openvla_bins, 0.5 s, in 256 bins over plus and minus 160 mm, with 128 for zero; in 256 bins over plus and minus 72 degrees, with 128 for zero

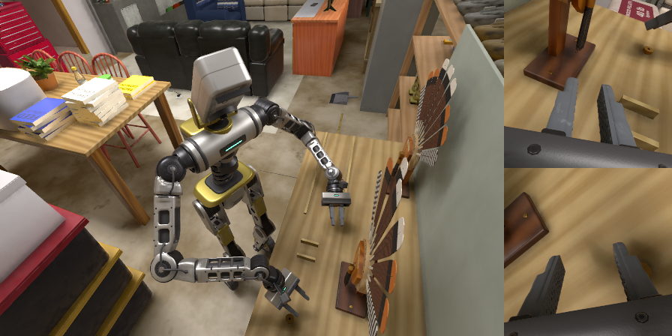R 161 457 820, 66 70 27, -63 71 -31, 50. L 341 218 978, -6 91 -41, -99 0 15, 22. Base. Camera 1015, -10 -70 -71

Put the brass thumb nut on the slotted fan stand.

114 144 132 145 103 147 117 128 128 128 128 128 128 50 128 128 128
